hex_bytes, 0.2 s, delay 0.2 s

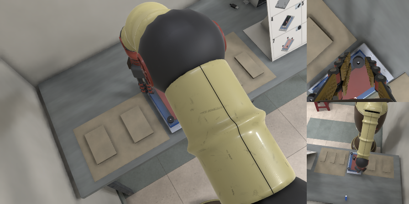R -124 831 468, 0 100 -1, 17 1 99, 32. Base. Camera 900, -12 90 43, 99 13 0

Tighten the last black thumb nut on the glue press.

7F97FF80280B7F32AAC20800800800
